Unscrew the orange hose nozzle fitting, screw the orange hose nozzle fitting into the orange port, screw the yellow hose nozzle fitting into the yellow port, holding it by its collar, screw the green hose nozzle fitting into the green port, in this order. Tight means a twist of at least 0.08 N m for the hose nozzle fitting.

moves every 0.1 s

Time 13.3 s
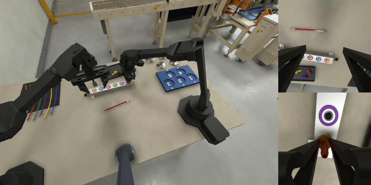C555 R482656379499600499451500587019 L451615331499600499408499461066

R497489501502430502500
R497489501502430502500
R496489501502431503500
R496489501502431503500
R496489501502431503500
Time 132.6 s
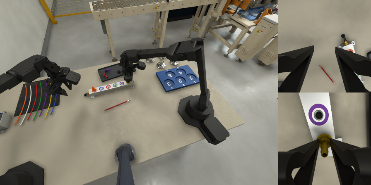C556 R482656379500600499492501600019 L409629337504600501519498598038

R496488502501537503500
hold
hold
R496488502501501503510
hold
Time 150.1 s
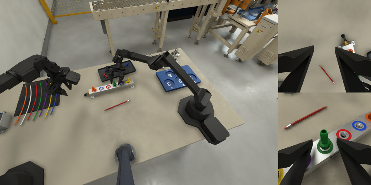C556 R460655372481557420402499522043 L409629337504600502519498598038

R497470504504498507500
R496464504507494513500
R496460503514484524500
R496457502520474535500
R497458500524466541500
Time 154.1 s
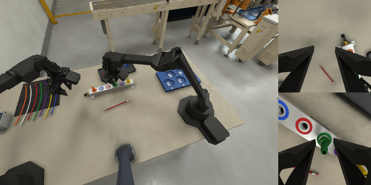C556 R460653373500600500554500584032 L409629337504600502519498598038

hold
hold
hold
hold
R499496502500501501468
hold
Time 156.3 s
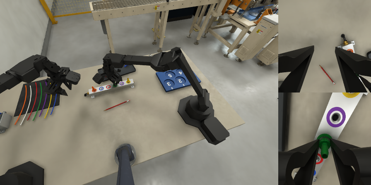C556 R460656372500600500563500423019 L409629337504600502519498598038

R498493503500569501500
R498493503500569502500
R498493503500570502500
R498492502500570502500
R498492502500570502500
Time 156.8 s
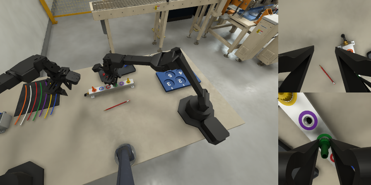C556 R460656372500600499475499403019 L409629337504600502519498598038

R498492502500570502500
R498491502500569502500
R498491502500569502500
R497491502500569502500
R497491502500569502500
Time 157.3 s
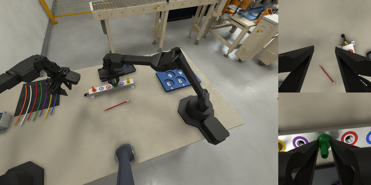C556 R460656372500600500401500483019 L409629337504600502519498598038

R497490502500569502500
R497490502500569502500
R497490502500569503500
R497490502500569503500
R496490502500570503500
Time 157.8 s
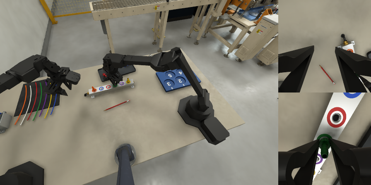C556 R460656372500600500428500569019 L409629337504600502519498598038

R496489502500570503500
R496489502500566503500
R496489502500546503500
hold
R496489502501507503500
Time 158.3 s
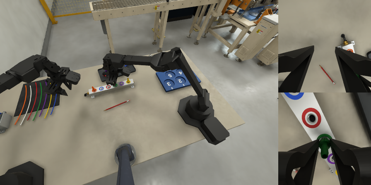C556 R460656372500600499511501599019 L409629337504600502519498598038

hold
R496489502501501503510
hold
hold
hold
hold
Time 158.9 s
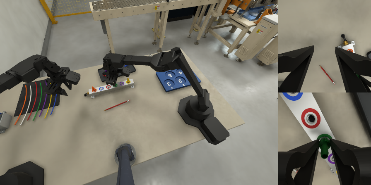C556 R460656372500600499512501599020 L409629337504600502519498598038

hold
hold
hold
R496489502501497503500
R496489502502478503500
R496489502502455503500
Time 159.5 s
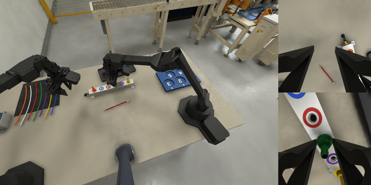C556 R460656372500600499506501600029 L409629337504600502519498598038

R496488502502438503500
R497488502502432503500
R497488502502431503500
R497487502502431503500
R497487502502432503500
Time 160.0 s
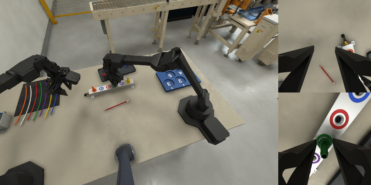C556 R460656372500600500420500560029 L409629337504600502519498598038

R497486501502432503500
R497486501502431503500
R497486501502431503500
R497486501502431503500
R497486502502431503500
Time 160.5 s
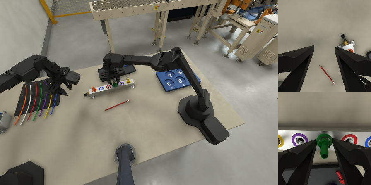C556 R460656372499600500408499461029 L409629337504600502519498598038

R497486502502431503500
R497486502502431503500
R497486502502431503500
R497486502502431503500
R497486502502432503500
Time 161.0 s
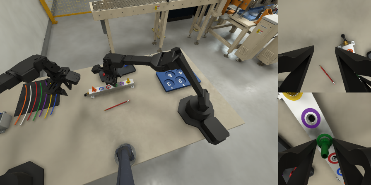C556 R460656372499600500498500400029 L409629337504600502519498598038

R497486502502432503500
R497486502502432503500
R497486502502431503500
R497486502502431503500
R497486502502431503500
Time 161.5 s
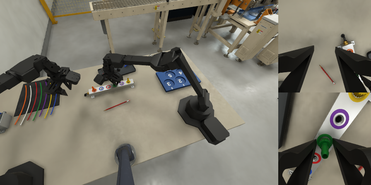C556 R460656372499600499579500439029 L409629337504600502519498598038

R497486502502431503500
R497486502502431503500
R497486502502432503500
R497486502502432503500
R497486501502432503500
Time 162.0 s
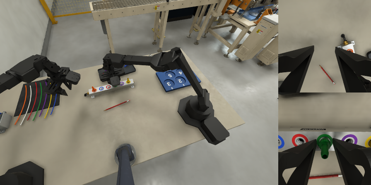C556 R460656372500600499588501547029 L409629337504600502519498598038

R497486501502435503500
R497486501502454503500
hold
R497486501501493503500
hold
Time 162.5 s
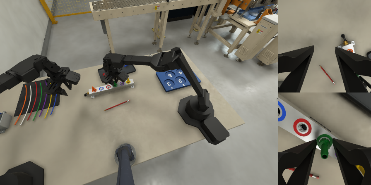C556 R460656372500600499555501584029 L409629337504600502519498598038

R497486501501499503471
hold
hold
hold
R497486501501503503500
R497486501501523503500
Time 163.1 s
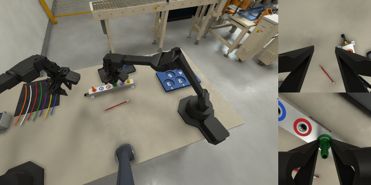C556 R460656372500600499555501584019 L409629337504600502519498598038

R497486501500546503500
R497486501500562503500
R497486501500567503500
R497486501500569503500
R497486501500569503500
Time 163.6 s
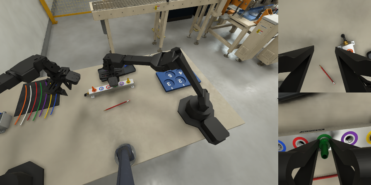C556 R460656372500600500599500516019 L409629337504600502519498598038

R497486501500569503500
R496486502500569503500
R496486501500569503500
R496486501500569503500
R496486502500569503500
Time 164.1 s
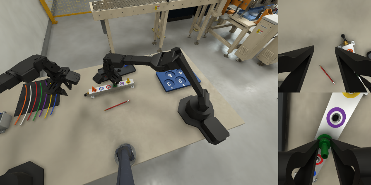C556 R460656372500600499563500422019 L409629337504600502519498598038

R496486502500569503500
R496486502500569503500
R496486502500569503500
R496487502500570503500
R496487502500570503500
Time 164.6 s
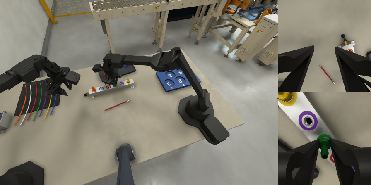C556 R460656372500600499465499406019 L409629337504600502519498598038

R496486502500570503500
R496486502500569503500
R496486502500569503500
R496486502500569503500
R496486502500569503500
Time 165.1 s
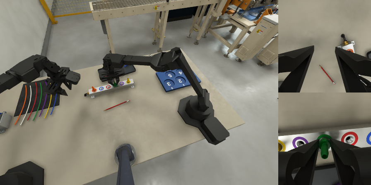C556 R460656372500600499401500483019 L409629337504600502519498598038

R496486503500569503500
R497486503500569503500
R497486503500570503500
R497486503500570503500
R497486502500570503500
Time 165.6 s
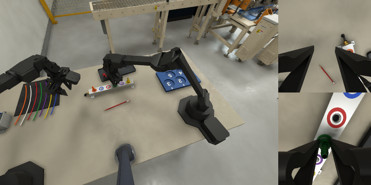C556 R460656372500600499428500569019 L409629337504600502519498598038

R497486502500569503500
R497487502500565503500
R497487502500546503500
hold
R497486502501508503500
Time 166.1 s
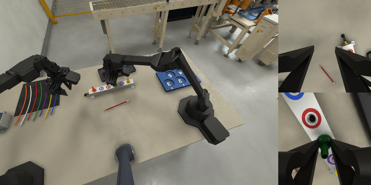C556 R460656372500600499511501599019 L409629337504600502519498598038

hold
hold
R497489501501500503500
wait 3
R497489501501500503510
hold
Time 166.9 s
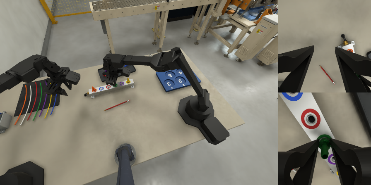C556 R460656372499600499512501599025 L409629337504600502519498598038

hold
hold
R497488501501498502500
R497487501501482502500
R497486502502459502500
R496486502502441503500
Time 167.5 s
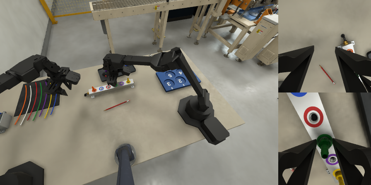C556 R460656372500600499501501600029 L409629337504600502519498598038

R496486502502433503500
R496486502502432503500
R496486502502431503500
R496485502502431503500
R496485502502431503500
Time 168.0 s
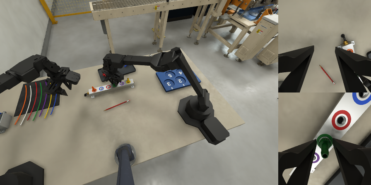C556 R460656372500600499416500555029 L409629337504600502519498598038

R496485502502432503500
R496485502502432503500
R496485502502431503500
R496485502502431504500
R495485502502431504500
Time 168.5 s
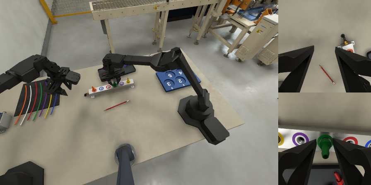C556 R461656372500600499416500446029 L409629337504600502519498598038

R495486502502431504500
R496486502502431504500
R496486503502431504500
R496486503502432503500
R496486503502432503500
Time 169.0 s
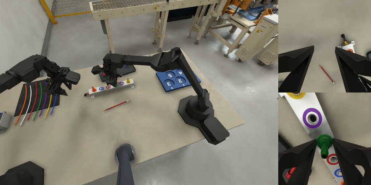C556 R460656372500600499504499400029 L409629337504600502519498598038

R496486502502432503500
R496486503502431503500
R496486503502431503500
R496486503502431503500
R496486502502431503500
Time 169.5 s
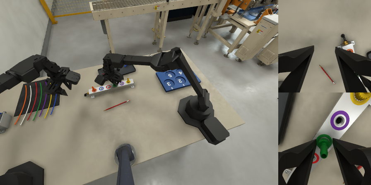C556 R460656372500600499588499453029 L409629337504600502519498598038

R495486502502431503500
R495486502502431504500
R495486502502432504500
R495487502502431503500
R495487502502433503500
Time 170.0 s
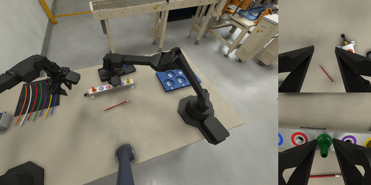C556 R460656372500600499585500552029 L409629337504600502519498598038

R496487502502450503500
R496487502502472503500
hold
hold
R496488501501499503471
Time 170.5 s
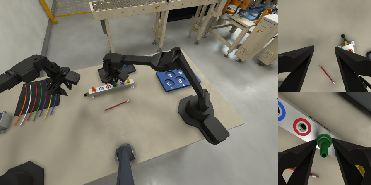C556 R460655373500600500554500584029 L409629337504600502519498598038

hold
hold
hold
R496488502501502503500
R496488502501519503500
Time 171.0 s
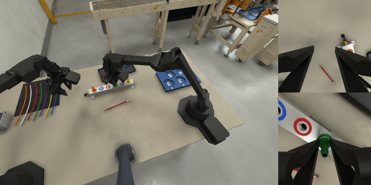C556 R460655372500600500555500584019 L409629337504600502519498598038

R496488502500542503500
R497488502500560503500
R497488502500567503500
R497488502500569503500
R497488502500570503500
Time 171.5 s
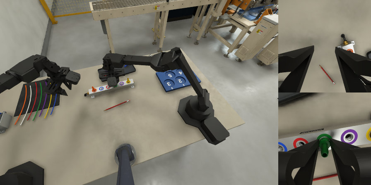C556 R460655372500600500600500510019 L409629337504600502519498598038

R497488502500570503500
R497488502500570503500
R497488502500569503500
R496488502500569503500
R496488502500569503500
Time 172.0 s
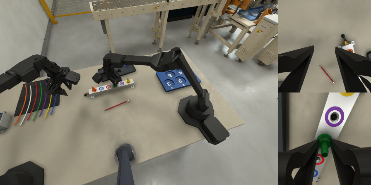C556 R460656372500600500559500419019 L409629337504600502519498598038

R496488502500570503500
R497488502500570503500
R497488502500570503500
R497488502500569503500
R497487502500569503500
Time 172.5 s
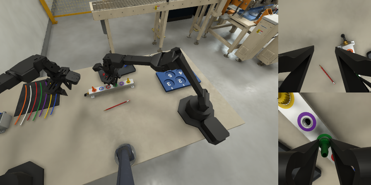C556 R460656372500600500459500409019 L409629337504600502519498598038

R497487502500569503500
R497487502500569503500
R497488502500569503500
R497488502500570503500
R496488502500570503500
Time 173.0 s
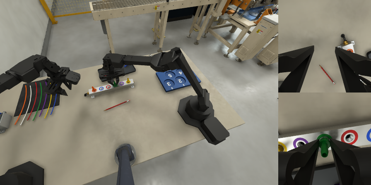C556 R460656372500600500401500489019 L409629337504600502519498598038

R496488502500570503500
R496488502500569503500
R496488502500569503500
R497488502500569503500
R497488502500569503500
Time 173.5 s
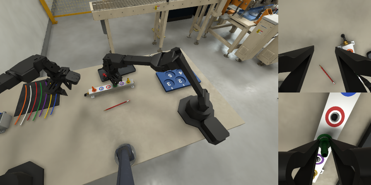C556 R460656372500600500440500580019 L409629337504600502519498598038

R497488502500570503500
R496488502500568503500
R496488502500551503500
hold
R496488502501510503500
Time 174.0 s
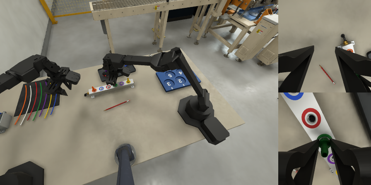C556 R460656372500600500510500599019 L409629337504600502519498598038

hold
hold
R496488502501501503510
hold
hold
